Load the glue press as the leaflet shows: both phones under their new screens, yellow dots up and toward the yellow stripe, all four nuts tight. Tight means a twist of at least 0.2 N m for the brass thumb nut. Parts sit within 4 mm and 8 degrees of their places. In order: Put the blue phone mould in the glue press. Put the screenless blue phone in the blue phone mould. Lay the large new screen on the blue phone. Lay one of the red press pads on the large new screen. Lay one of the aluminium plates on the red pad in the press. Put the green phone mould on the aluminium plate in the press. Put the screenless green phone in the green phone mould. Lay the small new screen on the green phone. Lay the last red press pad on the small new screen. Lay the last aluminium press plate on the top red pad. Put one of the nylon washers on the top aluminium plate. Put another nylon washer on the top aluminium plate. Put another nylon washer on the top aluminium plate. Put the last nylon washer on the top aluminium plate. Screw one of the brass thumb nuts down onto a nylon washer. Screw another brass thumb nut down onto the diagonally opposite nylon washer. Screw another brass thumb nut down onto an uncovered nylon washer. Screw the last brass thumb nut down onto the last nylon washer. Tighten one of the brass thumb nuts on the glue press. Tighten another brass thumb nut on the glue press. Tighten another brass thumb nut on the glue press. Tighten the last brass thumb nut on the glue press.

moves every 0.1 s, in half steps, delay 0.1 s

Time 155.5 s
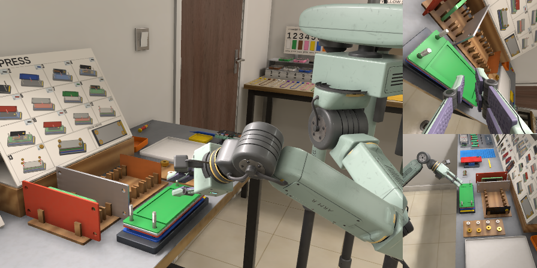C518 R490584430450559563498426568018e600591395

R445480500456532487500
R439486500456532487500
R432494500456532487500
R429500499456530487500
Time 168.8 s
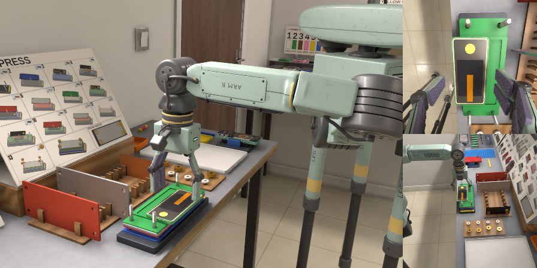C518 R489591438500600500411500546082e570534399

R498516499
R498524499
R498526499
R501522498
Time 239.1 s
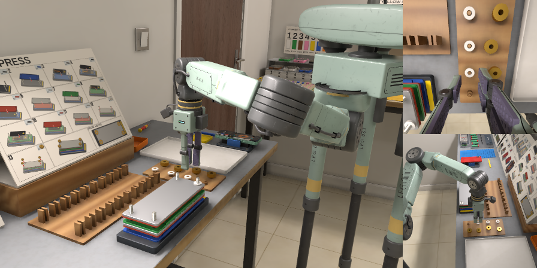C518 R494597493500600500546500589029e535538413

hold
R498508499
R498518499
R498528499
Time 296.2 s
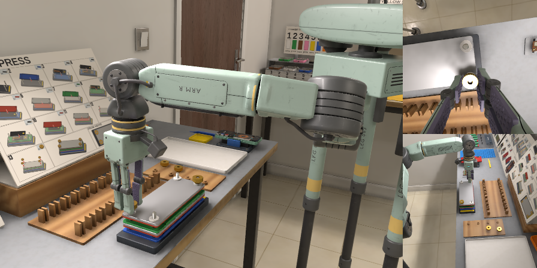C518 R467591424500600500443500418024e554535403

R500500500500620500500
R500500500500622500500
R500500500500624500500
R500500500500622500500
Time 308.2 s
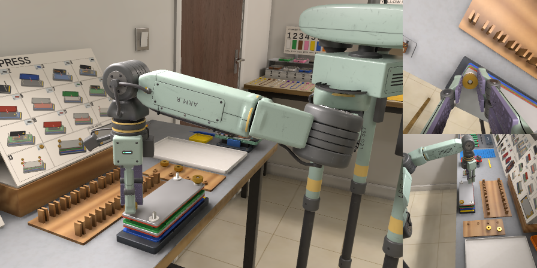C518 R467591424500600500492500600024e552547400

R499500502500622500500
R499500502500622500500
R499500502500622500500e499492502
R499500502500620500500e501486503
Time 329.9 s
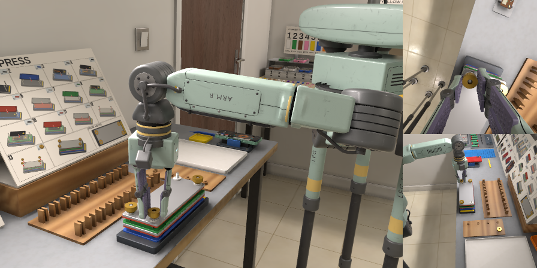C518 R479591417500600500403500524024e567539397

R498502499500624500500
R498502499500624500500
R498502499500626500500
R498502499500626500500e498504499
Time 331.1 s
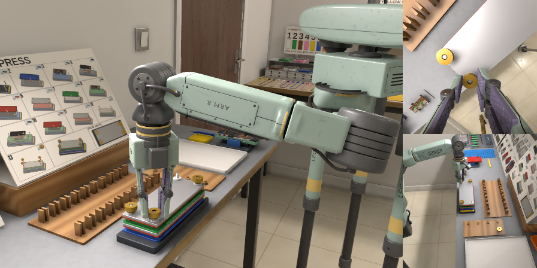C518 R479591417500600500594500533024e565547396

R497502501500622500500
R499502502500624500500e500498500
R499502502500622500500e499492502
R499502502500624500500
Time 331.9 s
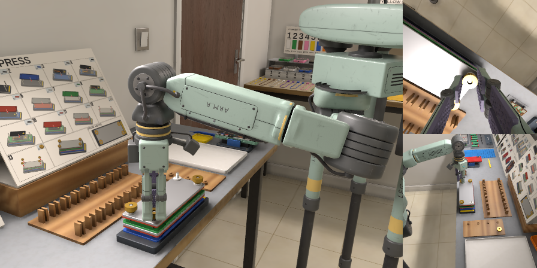C518 R479591417500600500503500400024e564549395

hold
hold
R499502502500450500514
R499502502500400500507
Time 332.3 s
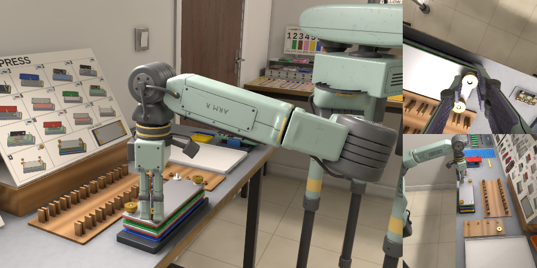C518 R479591417500600500490500400024e564550395

R500500500500378500500
R501498498500378500500
R499500497500376500500
R498500499500376500500
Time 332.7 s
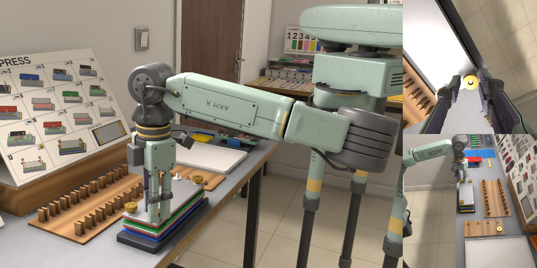C518 R479591418500600500564500423031e565546396

R500500500500376500500
R500498500500376500500e508466509
R500500500500376500500
R500500500500376500500
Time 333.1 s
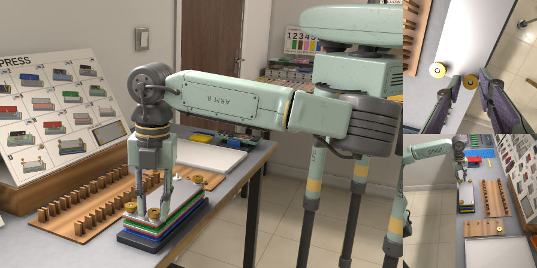C518 R479591417500600500600500501031e566540397

R500500500499378502500e507482504
R501498498499378502500e504496499
R503500499500376500500
R501500498500378500500e503502499
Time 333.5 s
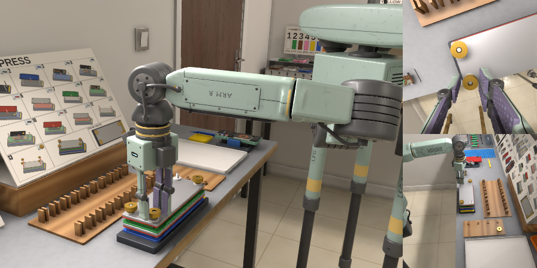C518 R479591417500600500562500579031e567535399

R500500500500376500500
R500500500502376501500e501506498
R500500500500378500500e501506498
R500500500500376500500
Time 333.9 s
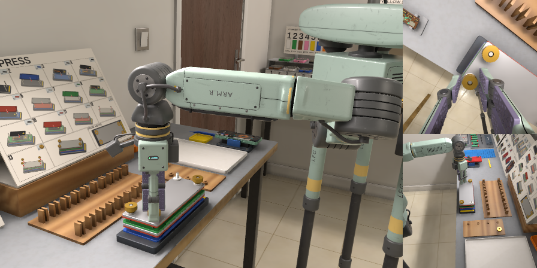C518 R479591417500600500478500597031e567535399

R502500501500374500500e498502499
R502500501500378500500
R499500502500380500500e499508497
R500500500500378500500e498504499
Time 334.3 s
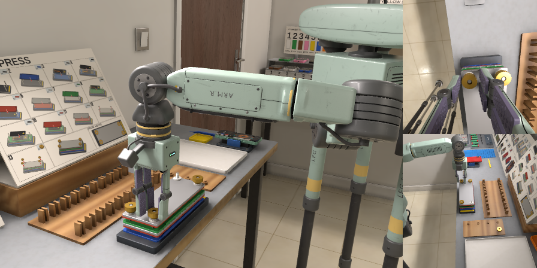C518 R479591417500600500415500553031e567535399

R499500502500378500500e499496502
R500500500500378500500e498502499
R499500502500378500500
R500502500500396500488
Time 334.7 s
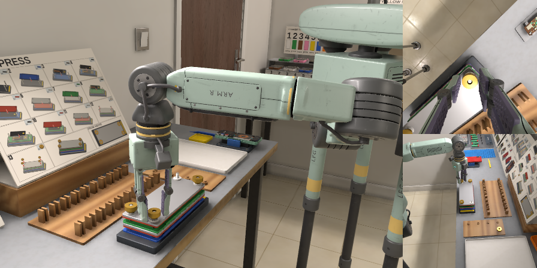C518 R479591418500600500410500456031e567535399

R500500500500478500500
R500498500500566500500e497524490
R501500498500614500500
R501500498500622500500
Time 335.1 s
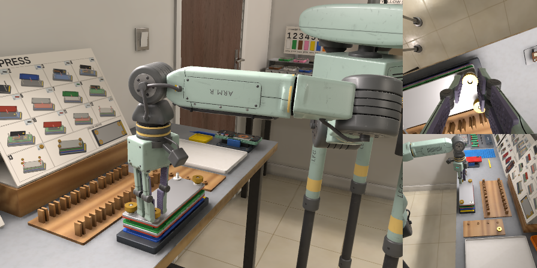C518 R479591418500600500427500432025e567535399

R499500497500624500500
R499500497500624500493
R498500499500622500504
R498500499500622500500
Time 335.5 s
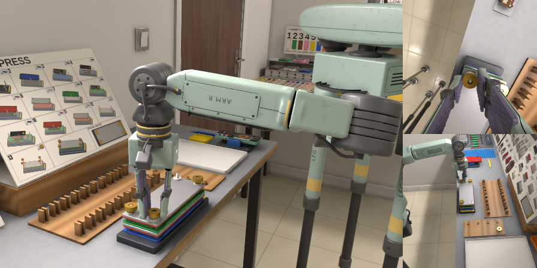C518 R479591418500600500401500513024e566541397

R496500499500622500500e494532494
R496500499500622500500e495522496
R496500499500622500500e502498501
R496500501501624503500
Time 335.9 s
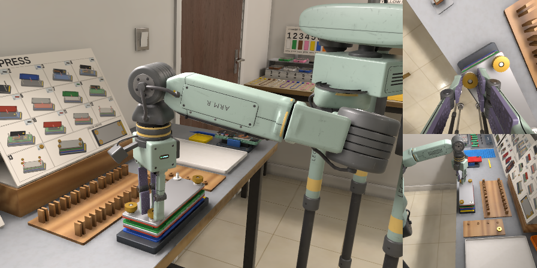C518 R479591417501600500457500590024e565547396

R496500501501624503500
R496500501502626501500e502496501
R496500501500624500500
R497500503499622502500
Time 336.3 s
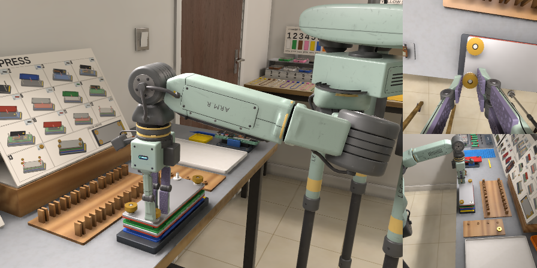C518 R479591417500600500534500594024e565546396

R497500503501624503500e498504499
R497500503502622501500e506486502
R497500503500622500500
R499500504500624500500
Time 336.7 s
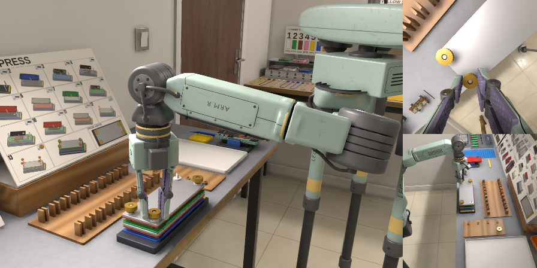C518 R479591417500600500594500533024e565546396

R499500504500624500500e502494501
R499500504500622500500
R499500502500624500500
R499500502502624501500
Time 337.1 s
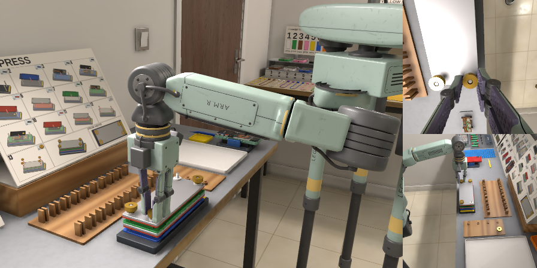C518 R479591417500600500579500439024e565546396

R499500502500624500500
R499500502500614500500
R499500502500574500500
R500500500500528500500
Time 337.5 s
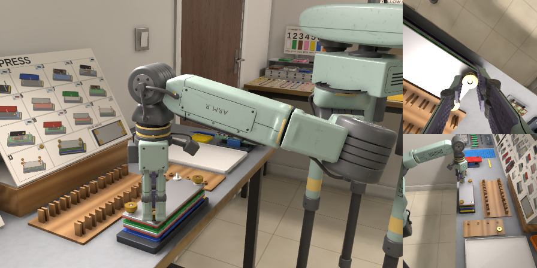C518 R479591417500600500503500400024e564551395

hold
hold
R500500500500450500514
R500500500500400500507
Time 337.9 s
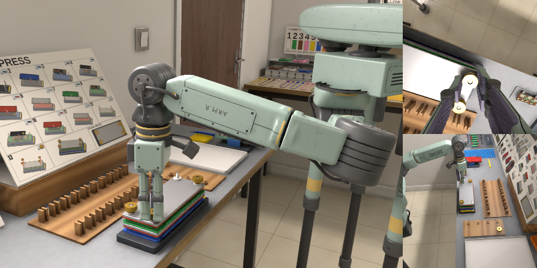C518 R479591417500600500490500400024e564551395

R500500500500378500500
R500500500500378500500
R500500500500374500500
R498500499502376501500e509470505
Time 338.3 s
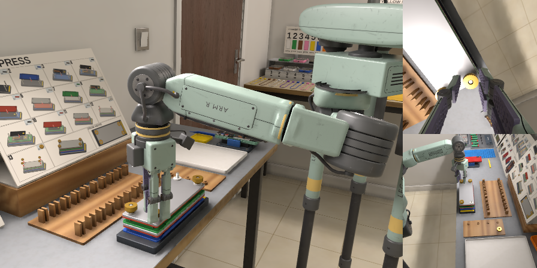C518 R479591418500600500563500423031e565547396

R498498499502376501500
R500500500500380500500
R500500500500378500500
R500500500500376500500
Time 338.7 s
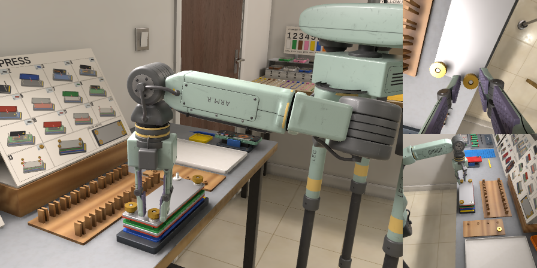C518 R479591417500600500600500490031e566541397

R500500500500378500500
R503500499500376500500e504478508
R501500498500380500500e502498501
R501500498500378500500
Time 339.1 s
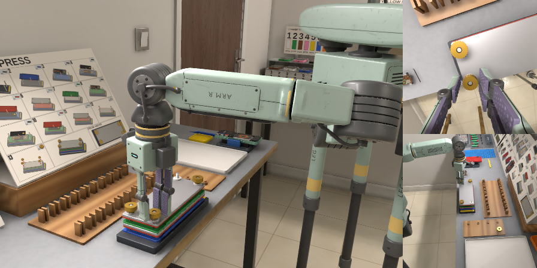C518 R479592417500600500561500579031e567535399

R500500500500378500500e500500500
R502500501500378500500e501504498
R499500502500378500500
R500500500500378500500e500500500
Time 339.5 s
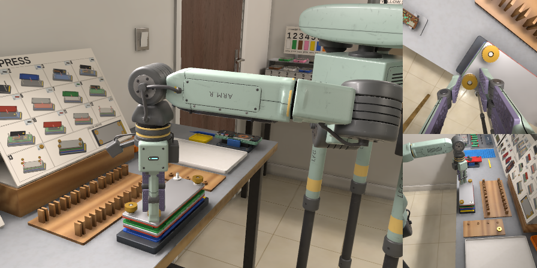C518 R479592417500600500477500597031e567536398

R500498500500378500500
R500500500500376500500e501510496
R500500500500374500500e501504498
R499500502500380500500e502498501
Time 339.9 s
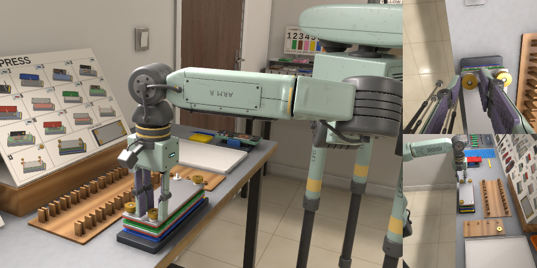C518 R479591417500600500410500543031e567535399

R502500501500376500500e500500500
R499500502500378500500
R500500500500378500500
R500500500500396500481e501476509
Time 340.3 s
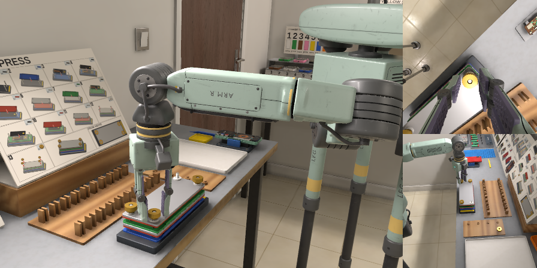C518 R479592418500600500410500456031e567534399

R500500500500478500500
R500500500502564501500
R500500500500614500500
R500500500500622500500
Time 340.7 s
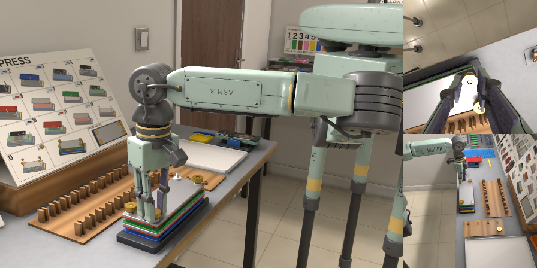C518 R479592418500600500427500432025e568533399

R500500500500626500500
R498500499500624500500
R498500499500622500500
R498500499500622500500
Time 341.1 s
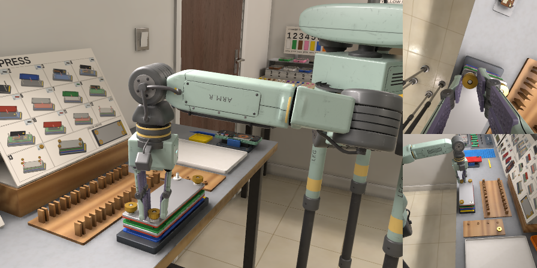C518 R479592417500600500403500524024e567539397

R498500499500622500500e492534493
R498500499500622500500
R498500499500622500500
R497500501502624501500e500500500
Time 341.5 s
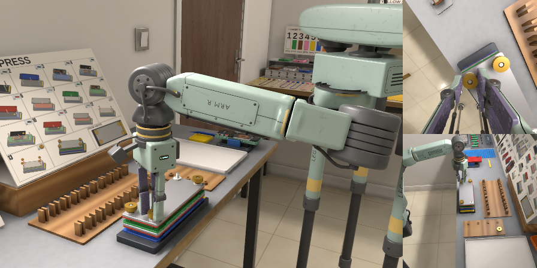C518 R479592417500600500457500591024e565546396

R497500501502624501500
R497500501500622500500
R497500501500620500500e500500500
R497500501502624501500e503484503
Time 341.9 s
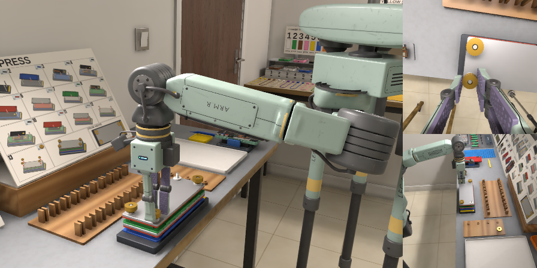C518 R479592417500600500534500594024e565547396

R497500501502624501500
R497500501502622501500
R497500501500622500500e502496501
R497500501500624500500
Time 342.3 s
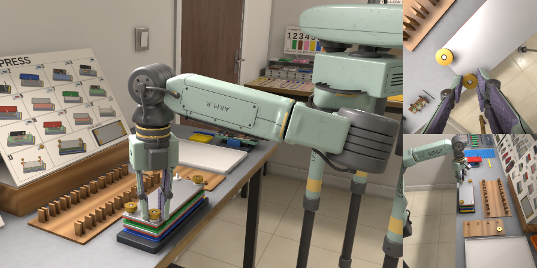C518 R479592417500600500594500533024e565547396

R499500502500622500500
R499500502500622500500e500498500
R499500502500624500500e501486503
R499500502500622500500
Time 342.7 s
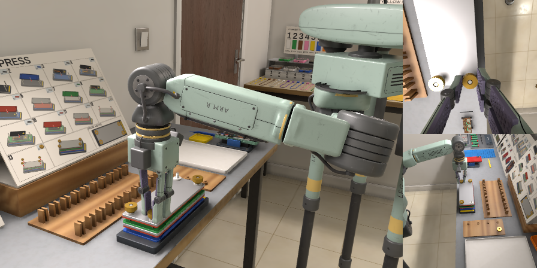C518 R479592417500600500578500438024e565547396

R499500502500624500500
R499500502500618500500
R499500502500572500500
R499500502500530500500
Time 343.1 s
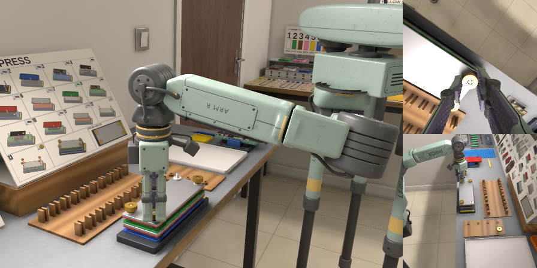C518 R479592417500600500513500401024e565549395

hold
hold
R499500502500498500514
R499500502500498500511
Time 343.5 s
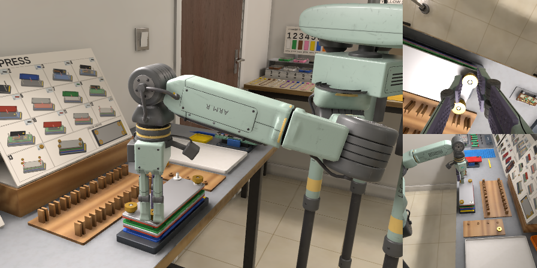C518 R479592417500600500490500401024e564549395

hold
hold
R501498498500492500500
R501484498500452500500
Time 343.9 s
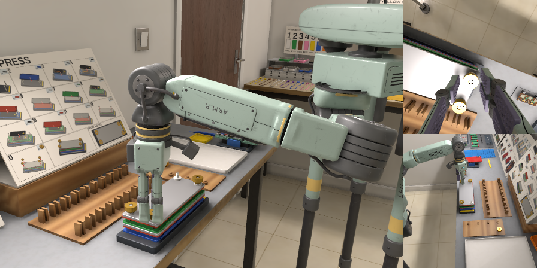C518 R479592418500600500491500400035e564549395

R501472503500412500500
R504472518500418500500
R510482539500442500500
R516490571500446500500
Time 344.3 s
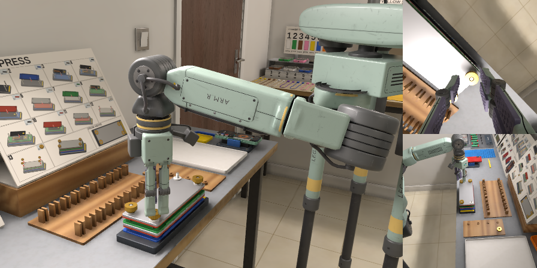C518 R479588418500600500531500405035e565545396

R524494599502434501500
R526496616502426501500e492458516
R529500620501424498500
R530500618501424498500e476462521
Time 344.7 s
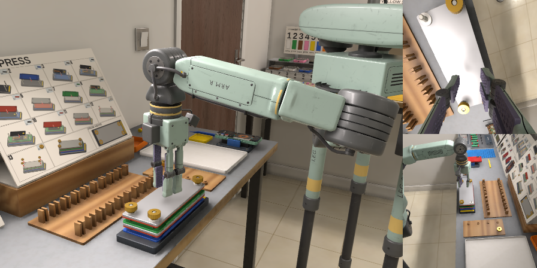C518 R484586438499600500574500432035e564538398

R529500620502424501500e465484518
R527498619502424501500e450504517
R524500616503426499500e441500524
R512504616503426499500e428500533
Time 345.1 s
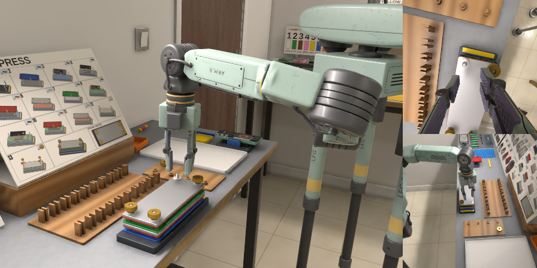C518 R490586463500600499598500481035e557533403

R496510617502424501500e411508544
R474516614502424501500e403508556
R458520611502422501500e401508568
R451520612502422501500e402510577
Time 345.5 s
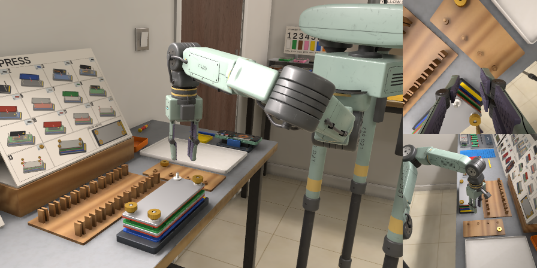C518 R489588486500600500594500534035e539534412

R452522610502424501500e410508586
R455524601502430501500e421520579
R462528588502438501500e436522571
R474532559502458501500e461514548
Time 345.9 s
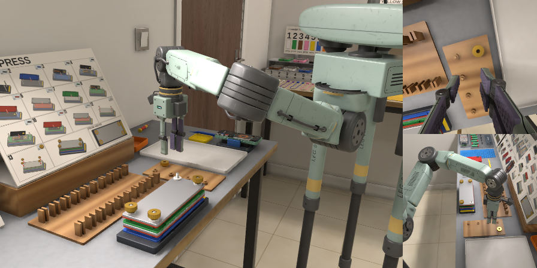C518 R481591507500600500567500574035e520536429

R486530529499480502500e479512525
R493518508501492503500e494508504
hold
hold
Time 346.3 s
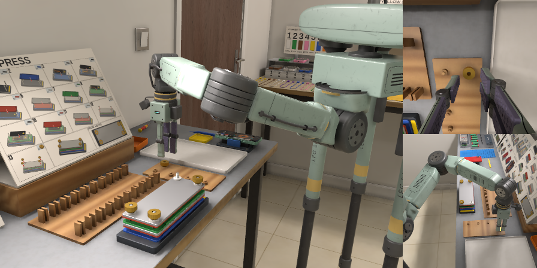C518 R476598518500600500546500589035e514538436

hold
R500510500
R501522498
R499532497
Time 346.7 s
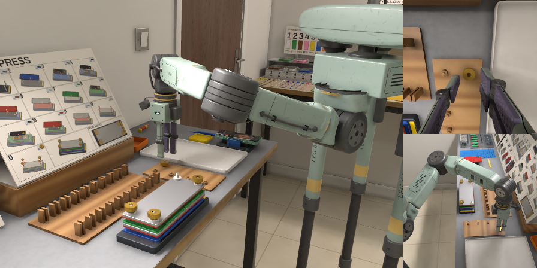C518 R476598517500600500546500589035e515539435

R496534499
R498528499
R500518500
hold
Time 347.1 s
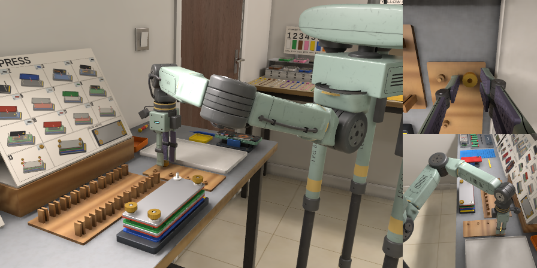C518 R475605517500600500546500589035e514542435

hold
hold
R500500500500500500478
hold
hold
